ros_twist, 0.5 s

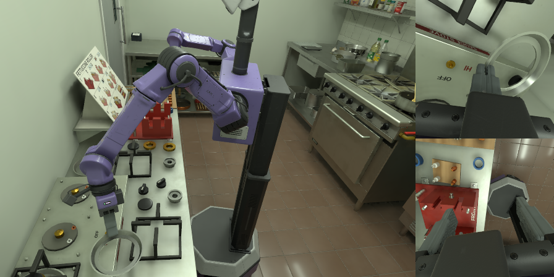R 386 -351 247, 0 0 -100, -87 -50 0, 94. L 382 591 117, -21 33 -92, -50 77 39, 3. Base. Camera 122 1042 771, 2 -84 -55, -99 -9 9

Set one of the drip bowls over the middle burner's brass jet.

right_twist: {linear: {x: 0.000, y: 0.000, z: 0.000}, angular: {x: 0.00, y: 0.00, z: 0.00}}
right_gripper: {position: 0.094}
left_twist: {linear: {x: 0.190, y: -0.075, z: 0.021}, angular: {x: -0.01, y: 0.00, z: -0.69}}
left_gripper: {position: 0.000}
cmd_vel: {linear: {x: 0.000, y: 0.000}, angular: {z: 0.000}}
